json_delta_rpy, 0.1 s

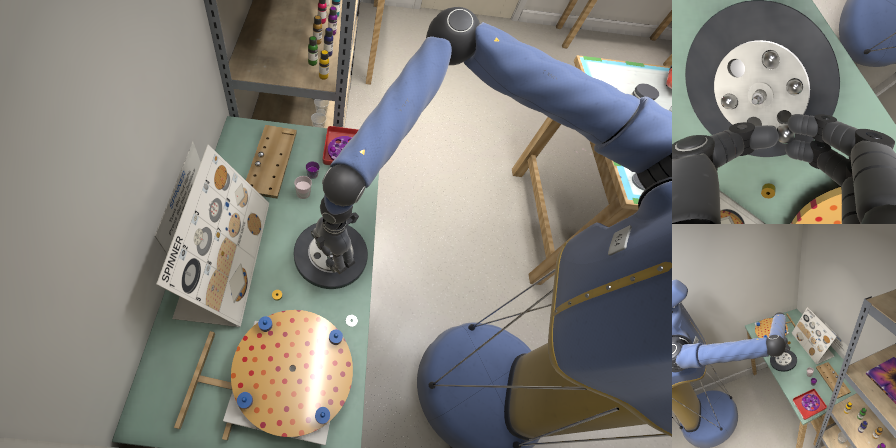R 745 54 81, 1 0 -100, -87 50 -1, 8, tips 0 -17 158, 15 13 161, -15 13 160. Base. Camera 599 550 1114, 14 -50 -85, -93 -37 6

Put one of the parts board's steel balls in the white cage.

{"arm": {"position": {"x": -0.3, "y": 0.3, "z": -8.7}, "grip": 0.00}}
